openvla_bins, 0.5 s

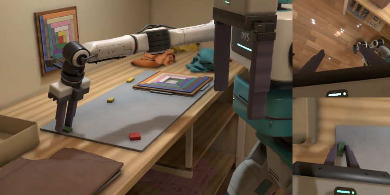R -266 91 1214, -24 84 49, 57 -28 77, 30. L 149 -2 619, 2 94 33, -19 -32 93, 128. Base. Camera 507, -2 -94 -33

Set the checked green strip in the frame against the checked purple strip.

128 124 127 128 128 128 22 128 128 128 128 128 128 255 128 128 128
